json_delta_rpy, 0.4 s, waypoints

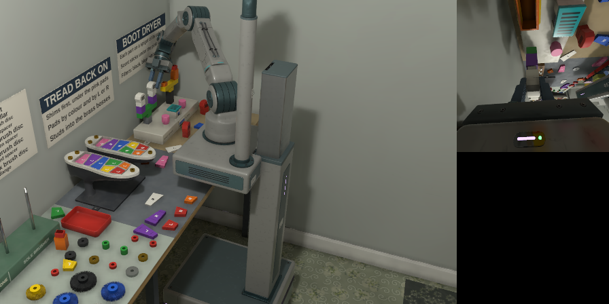R 527 -264 208, -3 64 -77, -100 -7 -2, 26. Base. Camera -612 1588 1174, 32 -79 -52, -92 -39 3

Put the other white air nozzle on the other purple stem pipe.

{"arm": {"position": {"x": -0.8, "y": 0.5, "z": -12.8}, "rotation": {"roll": 0.0, "pitch": -0.1, "yaw": 0.0}, "grip": 0.00}, "base": {"forward": -0.2, "left": 0.0, "turn_left": 0.0}}
